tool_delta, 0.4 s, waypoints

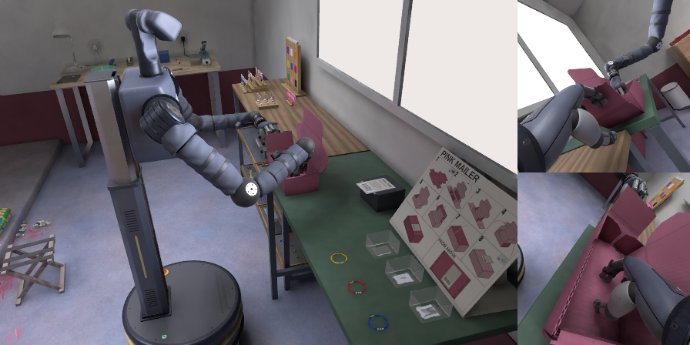R 103 804 1411, 0 100 1, -14 -1 99, 43, tips 13 21 123, 24 80 125, 6 78 125, -10 40 66, -21 39 59. L 18 747 1659, 32 65 -69, -27 76 59, 55, tips 15 -12 124, 24 -82 125, 6 -82 125, -10 -40 66, -21 -39 60. Base. Camera 1601, -3 47 88, 100 6 0

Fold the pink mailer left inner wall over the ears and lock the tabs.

R501496515501501499499t501500501i500496500m501501500r500500499l500500499 L496458529501512510502t500500500i500499500m499499499r500500500l500500500 B500500500
